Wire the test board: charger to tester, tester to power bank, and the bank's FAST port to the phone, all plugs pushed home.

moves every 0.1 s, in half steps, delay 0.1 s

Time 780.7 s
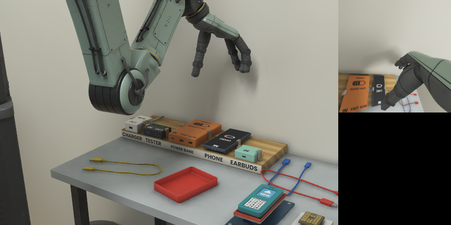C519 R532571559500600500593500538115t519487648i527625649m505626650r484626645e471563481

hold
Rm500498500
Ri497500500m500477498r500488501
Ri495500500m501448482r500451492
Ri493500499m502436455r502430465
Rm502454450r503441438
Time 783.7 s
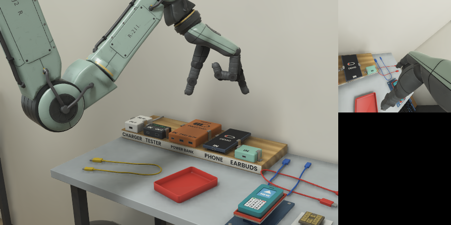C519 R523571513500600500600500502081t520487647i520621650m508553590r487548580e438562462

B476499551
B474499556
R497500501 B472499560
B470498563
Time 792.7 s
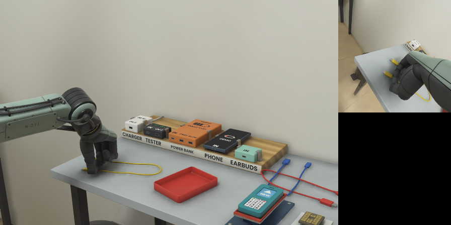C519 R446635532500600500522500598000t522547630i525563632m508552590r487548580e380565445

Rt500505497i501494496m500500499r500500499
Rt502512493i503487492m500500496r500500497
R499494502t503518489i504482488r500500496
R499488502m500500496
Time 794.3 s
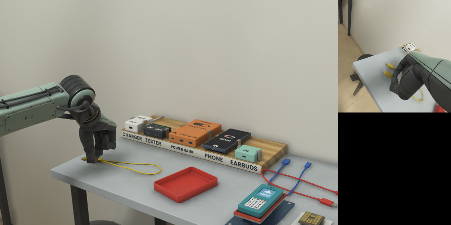C519 R446625533500600500524500597000t523547629i525562631m508553576r486551568e380565445

R532454545499532497500
R542460562498542499500
R547468570500548500500
R545474565501550498500
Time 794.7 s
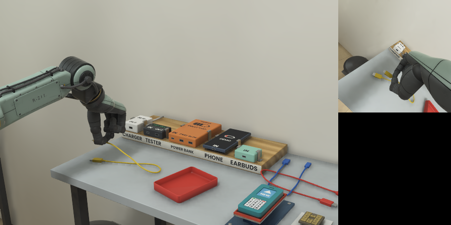C519 R455616545500600499552500586000t523547629i525562631m508553576r486551568e387565452

R539478559499552497500
R535484548499552497500
R528492539499554497500
R523500529499558497500
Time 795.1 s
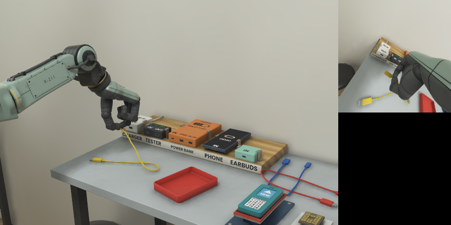C519 R463613556501600498581500559000t523547629i525562631m508553576r486551568e393563464

R518504520501562498500
R512510513501562498500
R509514506498560499500
R504516500498558499500
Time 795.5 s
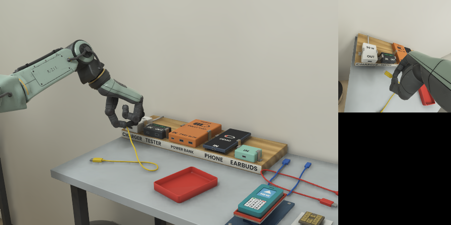C519 R466615559501600498599500516000t523547629i525562631m508553576r486551568e397560475

R501516498498556499500
R501518496498552499500
R501516496499548502500
R500514494499544502500
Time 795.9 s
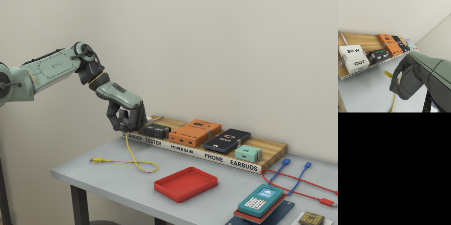C519 R466618558500600497597500475000t523547629i525562631m508553576r486551568e400556485

R500512496498540499500
R501514496498536499500
R503514499499532502500
R505512504499528502500
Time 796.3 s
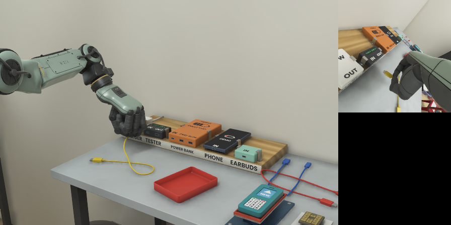C519 R466622558499600497586500449000t523547629i525562631m508553576r486551568e403551494

R510512513500520500500
R515512517500512500500
R516508519
R512504518
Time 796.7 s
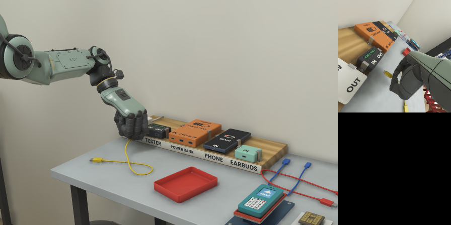C519 R469624561498600497580499440000t523547629i525562631m508553576r486551568e408545502

R509502514
R507500509
hold
hold
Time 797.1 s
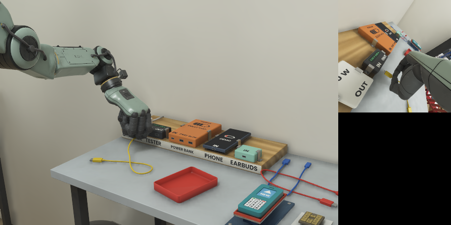C519 R471624563498600497580499440000t523547629i525562631m508553576r486551568e409542506

hold
R506500502503502508500
R510500506507502514500
R510498508
R506498507503500503500
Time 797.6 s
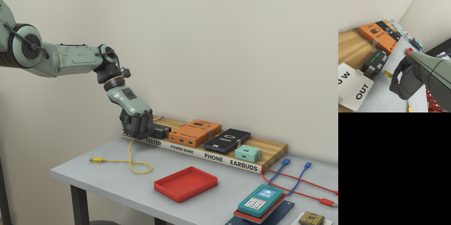C519 R472624564492600500580506440000t523547629i525562631m508553576r486551568e412541506

R503498508
R503500508
R506500507
R508498507
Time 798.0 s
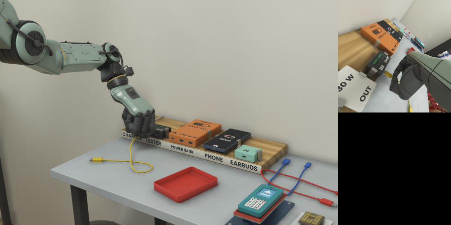C519 R472624566491600500579507440000t523547629i525562631m508553576r486551568e413539508

R505498509500500500500
R505496509
hold
hold
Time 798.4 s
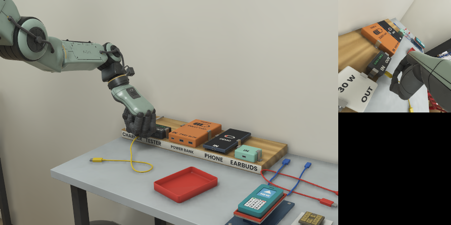C519 R473624566491600500579507440000t522547629i525562631m508553576r486551568e414538509

hold
R507498509
R508498512
R509496514
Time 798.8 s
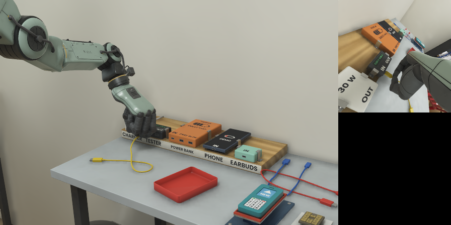C519 R473624567491600500579507440000t522547629i525562631m508553576r486551568e414537510

R509496514
R509496514
R510494517
R513494520
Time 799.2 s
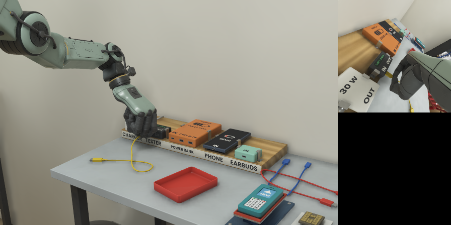C519 R473625567491600500579507440000t522547630i525563632m508553576r486551568e415535511

R515492523
hold
R512492520
R509494514
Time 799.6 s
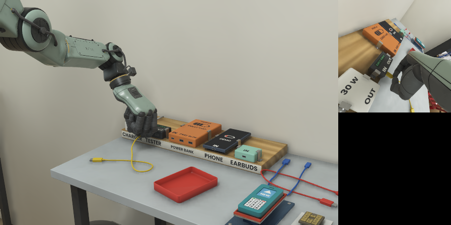C519 R474625567491600500579507439000t520547629i525563632m508553576r486551568e416534512

R505496509
R501498503
R499498497
R497498497
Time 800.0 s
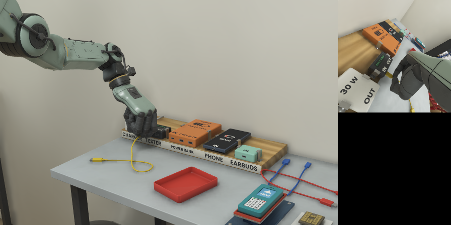C519 R474624567491600501579507440000t521547629i525562632m508553576r486551568e414537510

hold
hold
Rt504519488m500501499r500501500
Rt503513492i503489491m500500502r500500502
R497500497t502501497i500501496m500499508r500499506
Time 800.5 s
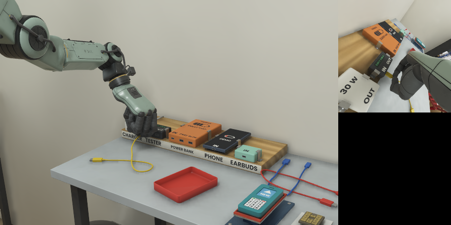C519 R473624567491600500579507440000t521547629i525562632m508554576r486551568e414537509

Rt501493499i499510499m500500508r500496509
Rt501491500i499512500m500500505r500497508
Rt500491501m500500503r500499506
Rt500496501i499504501m500500503
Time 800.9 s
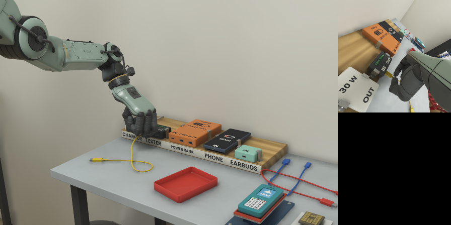C519 R473624567491600500579507440003t522540628i524573630m508553584r487547577e414538509

Rt500499500m500500505r500501502
R501498498i500499500
R496486494
R493470491
